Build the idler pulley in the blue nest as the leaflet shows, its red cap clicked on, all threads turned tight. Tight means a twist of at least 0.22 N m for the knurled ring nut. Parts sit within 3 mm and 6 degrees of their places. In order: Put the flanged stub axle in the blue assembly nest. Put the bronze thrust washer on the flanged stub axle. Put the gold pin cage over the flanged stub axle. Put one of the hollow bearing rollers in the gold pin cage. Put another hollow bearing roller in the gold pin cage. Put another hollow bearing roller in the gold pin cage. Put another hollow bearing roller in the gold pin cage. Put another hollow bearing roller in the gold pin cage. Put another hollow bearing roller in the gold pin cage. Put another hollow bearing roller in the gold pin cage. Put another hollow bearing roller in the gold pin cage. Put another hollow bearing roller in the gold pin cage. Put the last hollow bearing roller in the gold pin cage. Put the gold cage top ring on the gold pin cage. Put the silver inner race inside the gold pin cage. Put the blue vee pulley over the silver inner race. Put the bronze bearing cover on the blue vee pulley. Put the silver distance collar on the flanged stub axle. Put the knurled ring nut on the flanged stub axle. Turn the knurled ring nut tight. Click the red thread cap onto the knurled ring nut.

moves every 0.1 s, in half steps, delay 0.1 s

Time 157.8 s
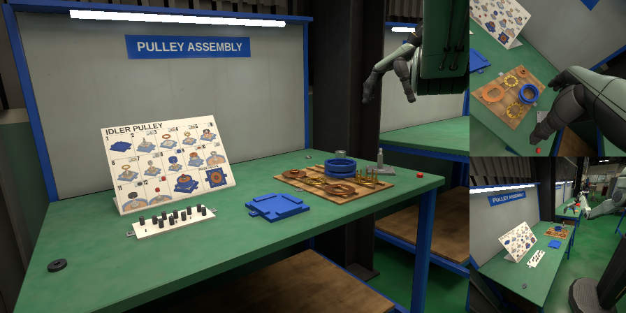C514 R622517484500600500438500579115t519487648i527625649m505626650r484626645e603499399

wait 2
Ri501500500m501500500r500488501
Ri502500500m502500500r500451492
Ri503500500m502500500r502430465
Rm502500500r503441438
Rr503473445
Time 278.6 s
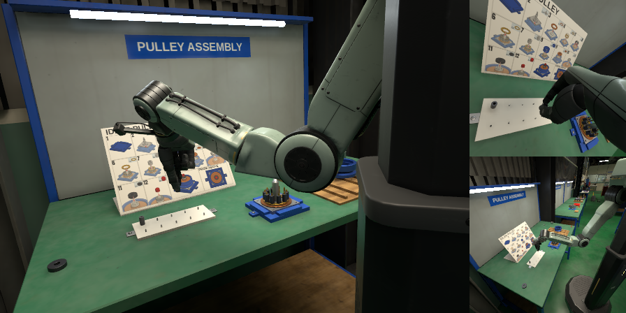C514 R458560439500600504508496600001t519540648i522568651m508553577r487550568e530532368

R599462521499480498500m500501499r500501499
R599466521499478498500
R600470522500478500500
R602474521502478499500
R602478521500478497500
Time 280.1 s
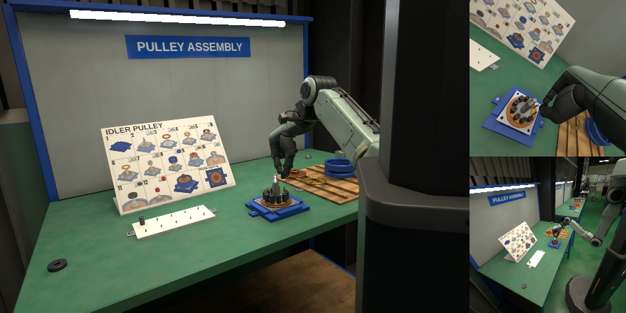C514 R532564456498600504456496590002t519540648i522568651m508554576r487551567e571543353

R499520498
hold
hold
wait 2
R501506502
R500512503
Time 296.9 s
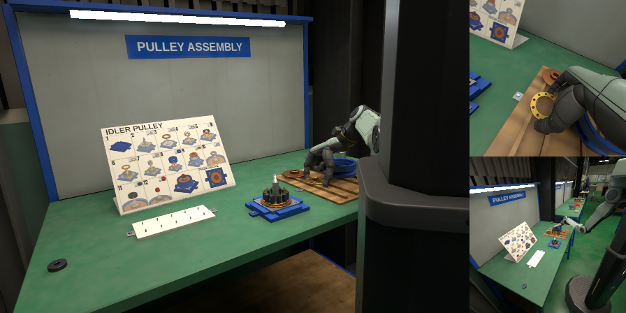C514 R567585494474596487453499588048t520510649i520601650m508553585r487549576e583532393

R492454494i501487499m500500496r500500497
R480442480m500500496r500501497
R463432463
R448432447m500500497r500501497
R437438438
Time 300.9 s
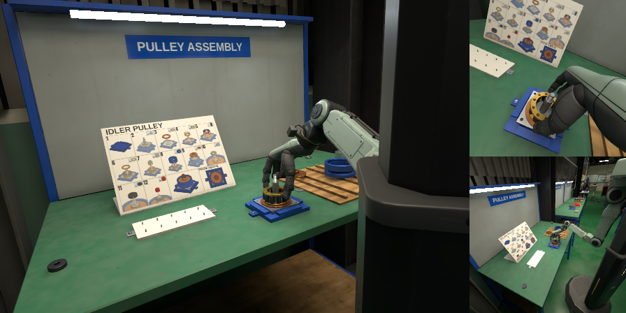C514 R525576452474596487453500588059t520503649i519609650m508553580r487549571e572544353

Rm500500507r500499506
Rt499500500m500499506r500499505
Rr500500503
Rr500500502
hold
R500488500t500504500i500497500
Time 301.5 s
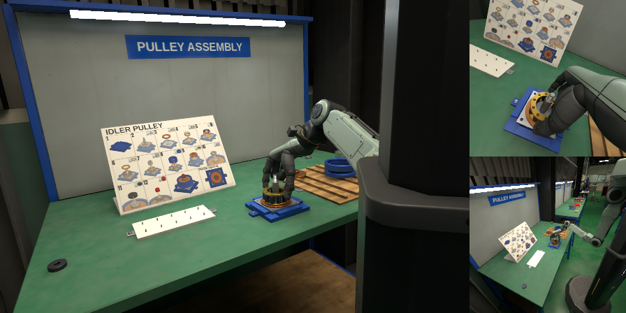C514 R525576452474596487453500588060t519502649i519609650m508552589r487549579e572544353

R503466500t500507500i500494500
R515446508500504500500t500510500i500491500
R534434521500512500500t500501500i500499500
R554438536500518500500t500505500i500496500m500500499r500500499
R572454544500520500500t501500500i500499500m499500501r499500500
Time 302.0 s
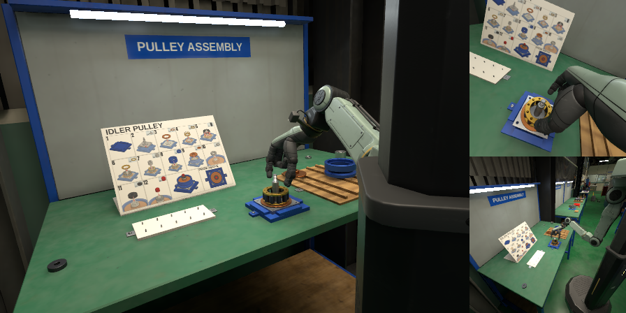C514 R529565454474596488457499590048t519510649i519602650m508552589r487548580e571543356

R582470551500524500500t500504500i500496500r499500500
R585482554499528498500t500502500m500500501r500500501
R585490554499530498500t500507500i501493500m500500498r501500498
R586496553502532499500t500502500i500498500m500501500r501500500
R586502553502534499500t500504500i500497500
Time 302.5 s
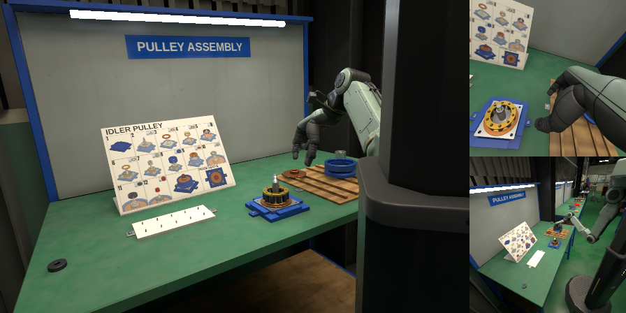C514 R551557469471596494480500598042t520514649i520598650m508552589r486548579e574542366

R585504554502534499500t500499500i500502500m500500501r500500501
R585506554502534499500
R582510551502536499500
R581512549502536499500
R580512551503536497500
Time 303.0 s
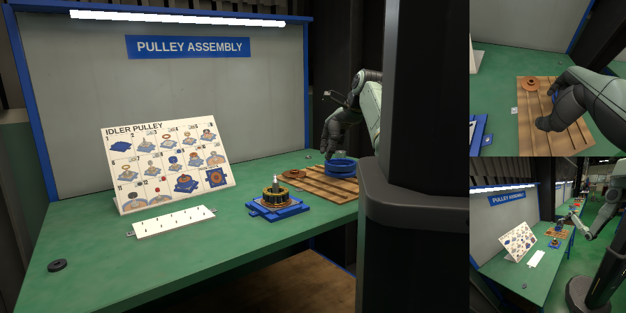C514 R574558484470595504513500599041t520515649i520598650m508552590r487548580e578540373

R581514552502536496500
R581516552502534499500
R582518554502534499500
R584518552502536499500
R584518552502534499500
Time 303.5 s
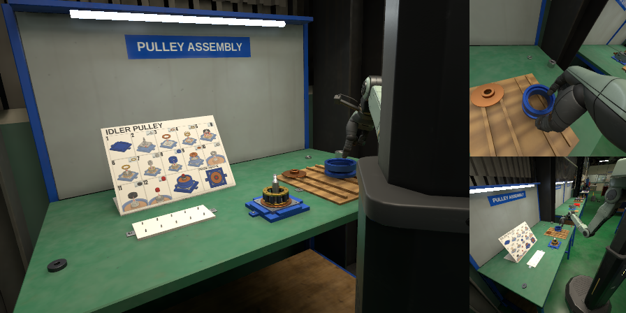C514 R597562499474595514545499589041t520515649i520598650m508552590r487548580e582536383

R582520554500532497500
R582522554502530496500
R582522554503528497500
R581522552502524499500
R579522553500520497500
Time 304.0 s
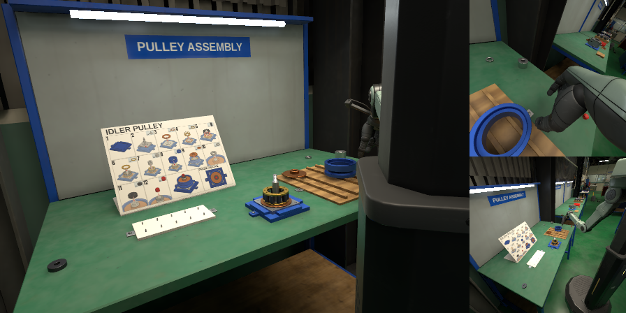C514 R621568514479595521569499573041t520515649i520598650m508552590r487548580e589529396

R573522549500516497500
R559518539
R539512525
R516506510
R500502503502500499500
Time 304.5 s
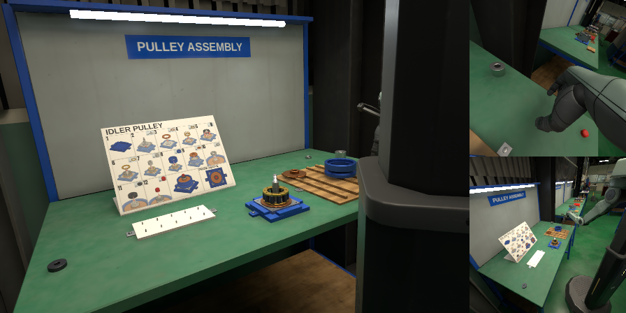C514 R639573526482596523576499564041t520515649i520598650m508552590r487548580e597518410

hold
hold
hold
hold
B507500503
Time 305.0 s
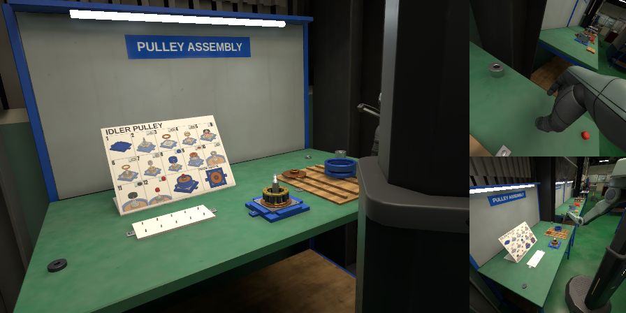C514 R639573526482596524576498564041t520515649i520598650m508552590r487548580e597518410

B519500509
B532500516
B541501521
R501508507 B548501524
R497502502 B552501525
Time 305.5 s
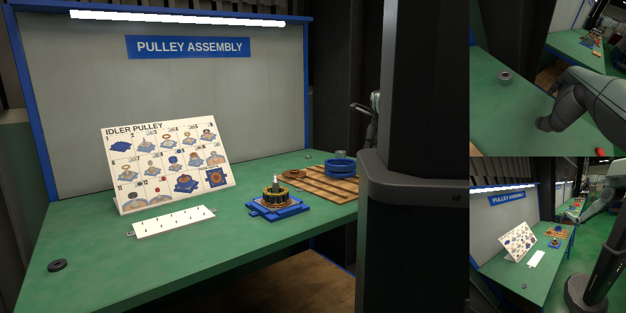C514 R634573541481595523574498568041t520515649i520598650m508552590r487548580e598518423

B552501525
R499498498 B548501524
B541501520
B531501515
R501496494 B519500508
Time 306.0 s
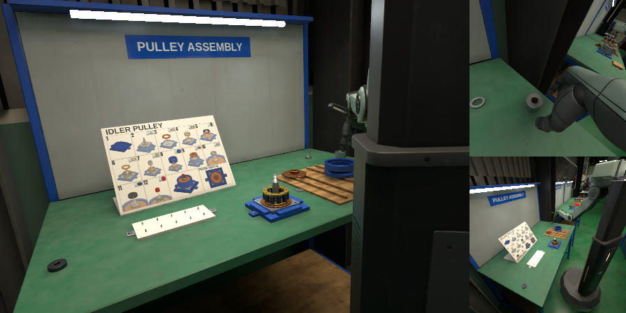C514 R622574573479596521567498574041t520515649i520598650m508552590r487548580e596518451

hold
hold
hold
hold
hold
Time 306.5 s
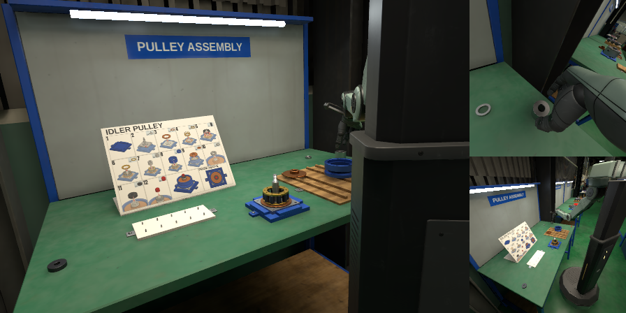C514 R620573577479596521566498575041t520515649i520598650m508552590r487548580e596518456

hold
hold
hold
R498498501
R499500506
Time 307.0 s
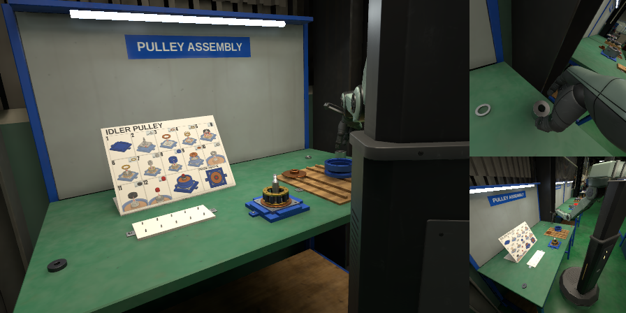C514 R620573577479596521566498575041t520515649i520598650m508552590r487548580e596518456

R499500506
hold
hold
hold
hold
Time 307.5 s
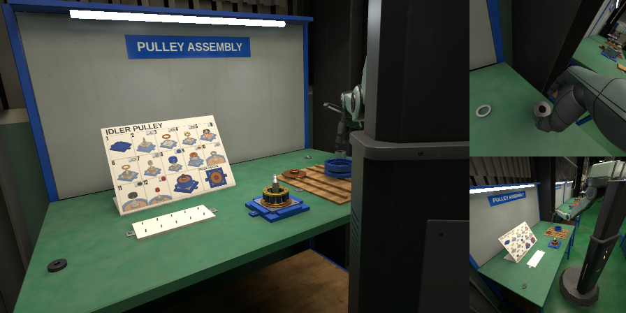C514 R620573578479596521566498575041t520515649i520598650m508552590r487548580e596517457

R502516503
R503530505
R502532503
R500526500
R499522498
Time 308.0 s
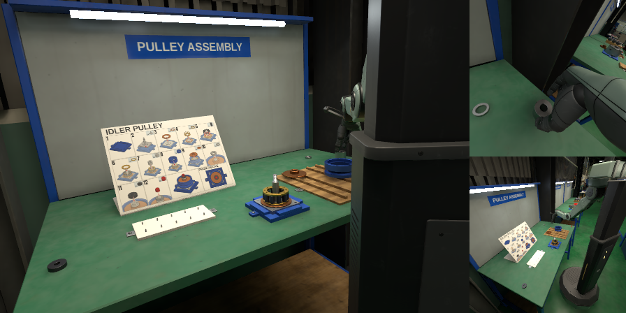C514 R620578579479596521566498575041t520515649i520598650m508552590r487548580e597516458

R500518500
R500512500
hold
hold
hold
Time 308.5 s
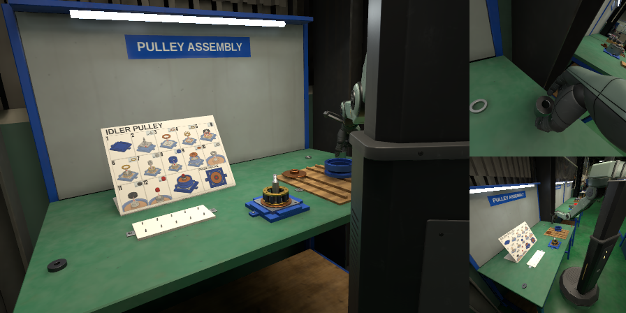C514 R620582579479596521566498575041t520515649i520598650m508552590r487548580e597516458

Rt500504500i500497500
Rt500505500i500495500
hold
Rt500504500i500495500
Rt500504500i500495500
Ri500495500
Rt500504500i500495500
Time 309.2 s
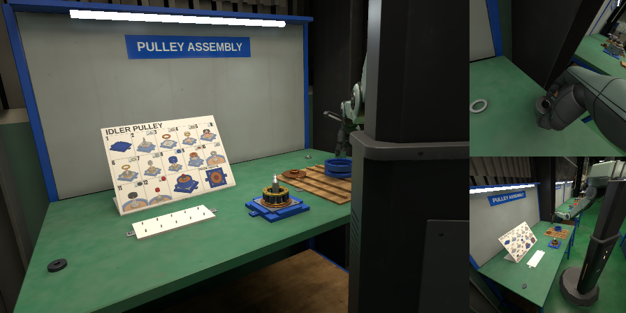C514 R620582579479596521566498575032t520521649i520591650m508552590r487548580e597516458

Rt500504500i500499500
Rt500499500
Rt501508498i501490498m500500499r500500499
Rt501518496i502480496m500500496r500500496
Rt502525494i503473493
Ri503475494m500500496r500500496
Rt502525494i504475493m500500496r500500497
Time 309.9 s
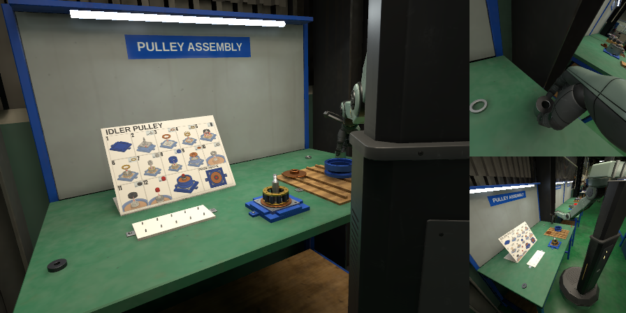C514 R620582579479596521566498575026t520525648i520587650m508552586r487548576e597516458

R500494500i504475494m500500496r500500497
R500484500m500500496r500500497
R500470500m500500496r500501497
R500458500
R500450500m500500497r500501497
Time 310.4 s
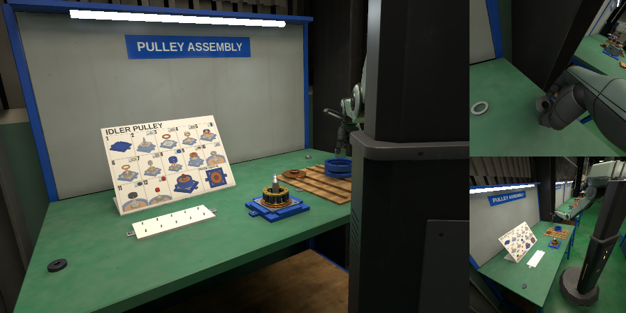C514 R620578579479596521566498575026t519525648i520587650m508552579r487549571e597516458

R500442500
R500460500m500501498r499501498
R500496500
R502516499m500501499r500502499
R502508499
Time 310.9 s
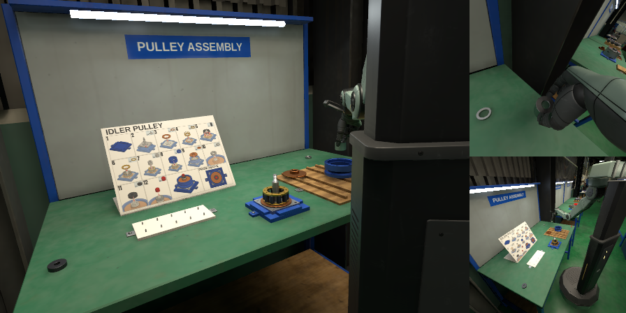C514 R620571579479596521566498575026t519525648i520587650m508553576r486550568e596517457

hold
hold
hold
hold
hold
B492500500
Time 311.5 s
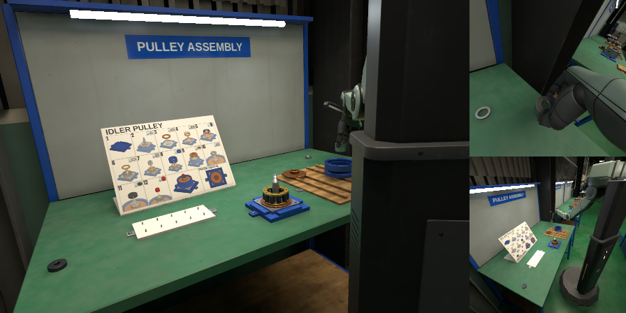C514 R620572579479596521566498575026t519525648i520587650m508554576r487552567e596517457

B479500500
B466500499
B457500498
B452500498
B451500498
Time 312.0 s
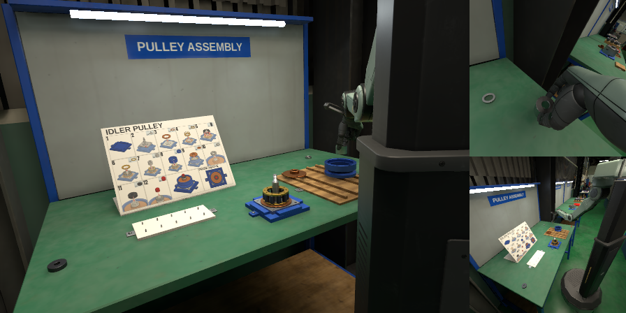C514 R617572566479596521566498575026t519525648i520587650m508554576r487552567e594516444

B456500499
B465500499
B477500499
hold
hold
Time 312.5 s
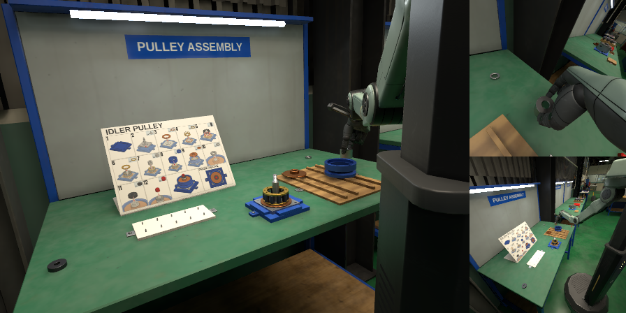C514 R614571544479595521566498575026t519525648i520586650m508554576r487552567e590517423

hold
hold
hold
hold
hold
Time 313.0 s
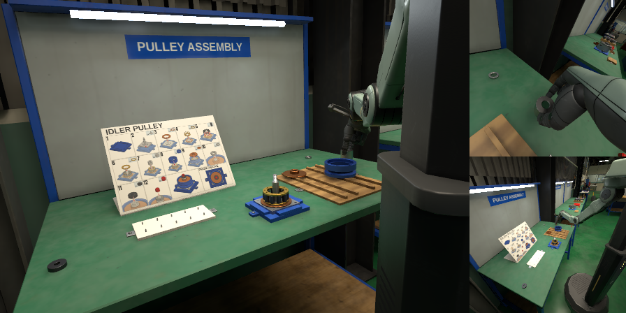C514 R614572545479596521566498575026t519525648i520587650m508554576r487552567e590517423

hold
hold
Rt504526494
R496492493
R482484478
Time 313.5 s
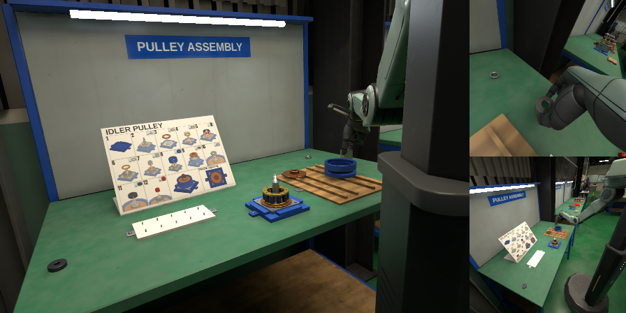C514 R614572545479596521566498575026t519525648i520587650m508554576r487552567e590517423

R465476463
R450470449
R442464440
R435462432
R431460427
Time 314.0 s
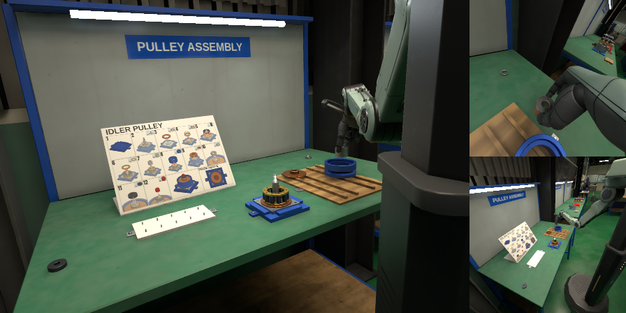C514 R604566534479595521566497575026t520525648i520587650m508554576r487552567e584526412

R429462427498502501500
R429462427
R429462427
R429464427
R429466427498500501500
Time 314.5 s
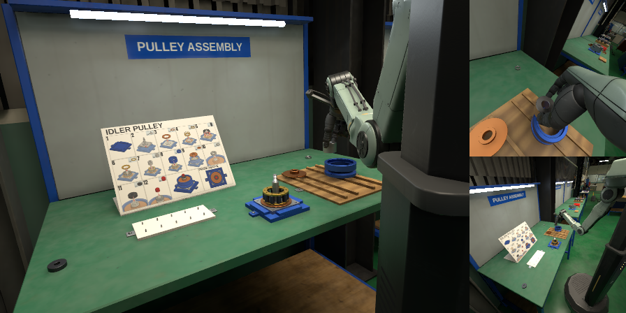C514 R585556514480595522567497574026t520525649i520587650m508554576r487552567e576535396

R429466427
R428468425498500501500
R428470425
R428472425498500501500
R428472425
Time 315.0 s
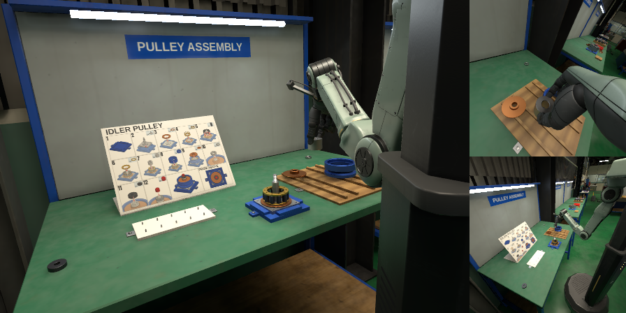C514 R565547493480595522568497574026t520525649i520587650m508554576r487552567e570540383

R425476424498502501500
R425480424
R425484424
R425488421
R425496421
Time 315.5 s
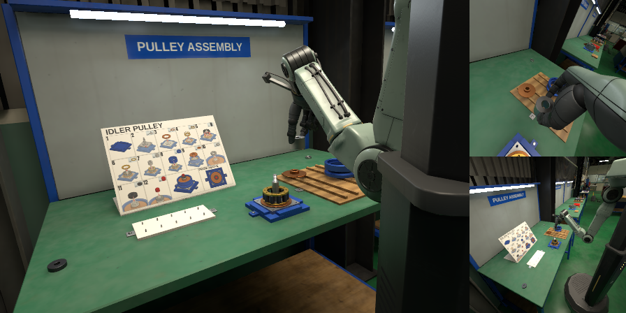C514 R545541472481595523569497573026t520525649i520587650m508554576r487552567e567542372

R427506423
R436526434
R448546447
R467552466
R486544485498500501500
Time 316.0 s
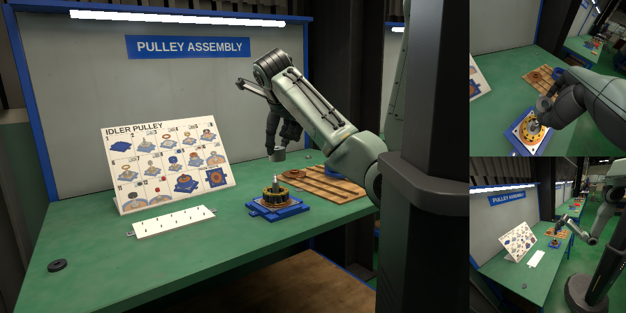C514 R527547453481595523569497572026t520525649i520587650m508554576r487552567e568543363

R497528495t502525494
hold
hold
hold
hold
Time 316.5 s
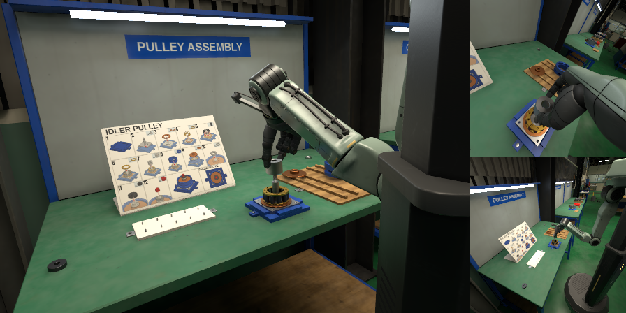C514 R525553451480596522569497572026t520525648i520587650m508554576r487552567e570544360

R504506500499500503500
R506516501499500506500
R506522501
R503524501
R500526500
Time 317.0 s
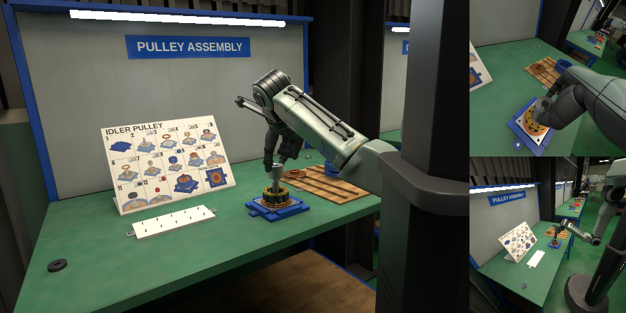C514 R526558451478595521569500572026t520525648i520587650m508554576r487552567e572544358

R499526498
R501524497
R502524499
R500522500
R499524498
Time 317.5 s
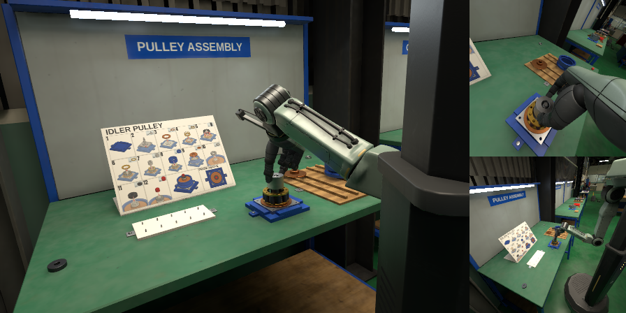C514 R526565451478595521569500573026t520525648i520587650m508554576r487552567e575544355

R501526497
R502522499
R500518500
R500514500
R502508499
